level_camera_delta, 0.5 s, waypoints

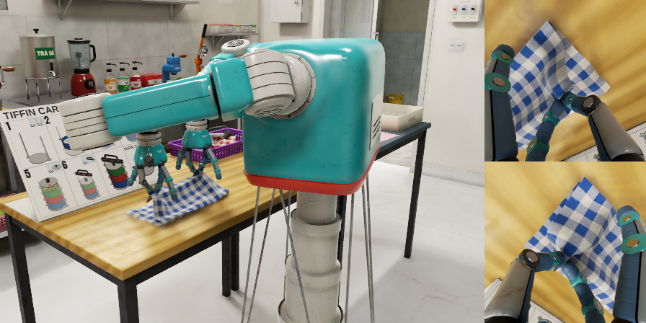R -127 398 1222, 0 100 1, -57 1 -82, 0, tips 0 -9 121, 75 0 122, 0 4 119, -75 0 122. L -228 402 1070, 1 100 1, -58 2 -82, 0, tips 0 3 124, 75 0 122, 0 -9 124, -85 0 118. Base. Camera 469, 0 29 96, 100 0 0

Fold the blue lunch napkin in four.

R459546530500500500500t500509495i500500500m500489493r500500500 L458546528500500501500t500485490i500500500m500522486r500500500
